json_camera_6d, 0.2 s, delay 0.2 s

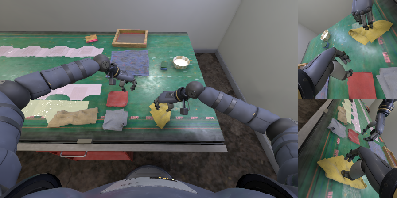R 78 54 671, -4 57 82, -95 -29 16, 36, tips 14 21 124, 24 72 126, 6 73 125, -10 40 66, -21 40 60. L -120 -58 709, -8 60 80, -92 26 -29, 26, tips 15 -26 124, 24 -67 125, 6 -68 125, -10 -40 66, -21 -39 59. Base. Head 0 55. Camera 1500, 0 -57 -82
{"right": {"position": [0.078, 0.054, 0.671], "rotation": [-0.325, 0.771, -0.549, -0.945, -0.287, 0.156], "gripper": 0.036, "thumb": [0.014, 0.021, 0.124], "index": [0.024, 0.072, 0.126], "middle": [0.006, 0.073, 0.125], "ring": [-0.010, 0.040, 0.066], "little": [-0.021, 0.040, 0.060]}, "left": {"position": [-0.120, -0.058, 0.709], "rotation": [0.381, 0.758, -0.529, -0.921, 0.263, -0.287], "gripper": 0.026, "thumb": [0.015, -0.026, 0.124], "index": [0.024, -0.067, 0.125], "middle": [0.006, -0.068, 0.125], "ring": [-0.010, -0.040, 0.066], "little": [-0.021, -0.039, 0.059]}, "base": [0.000, 0.000, 0.000], "head": [0.001, 0.960]}

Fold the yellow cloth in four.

{"right": {"position": [0.046, 0.060, 0.684], "rotation": [-0.325, 0.773, -0.545, -0.946, -0.276, 0.172], "gripper": 0.036, "thumb": [0.015, 0.021, 0.124], "index": [0.024, 0.072, 0.126], "middle": [0.006, 0.073, 0.125], "ring": [-0.010, 0.040, 0.066], "little": [-0.021, 0.040, 0.060]}, "left": {"position": [-0.122, -0.056, 0.708], "rotation": [0.373, 0.761, -0.531, -0.924, 0.256, -0.283], "gripper": 0.026, "thumb": [0.015, -0.026, 0.124], "index": [0.024, -0.068, 0.125], "middle": [0.006, -0.068, 0.125], "ring": [-0.010, -0.040, 0.066], "little": [-0.021, -0.039, 0.059]}, "base": [0.000, 0.000, 0.000], "head": [0.000, 0.960]}
